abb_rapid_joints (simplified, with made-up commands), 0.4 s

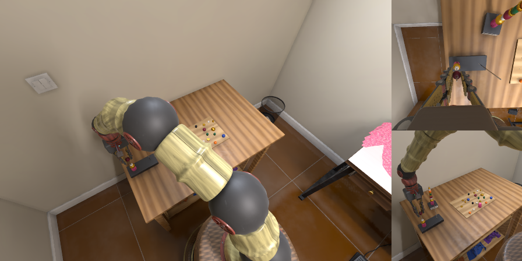R joints -43 32 27 74 0 47 20, 519 450 160, -1 0 -100, 38 -93 0, 21. Torso joints 256. Base. Camera 49 184 977, 57 -11 -81, -18 -98 0
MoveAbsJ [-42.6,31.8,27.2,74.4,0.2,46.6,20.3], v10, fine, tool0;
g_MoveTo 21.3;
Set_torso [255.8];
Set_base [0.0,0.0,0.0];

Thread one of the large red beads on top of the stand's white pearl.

MoveAbsJ [-42.8,34.8,28.8,73.6,-0.3,42.6,20.8], v150, fine, tool0;
g_MoveTo 33.5;
Set_base [0.2,-0.1,0.0];
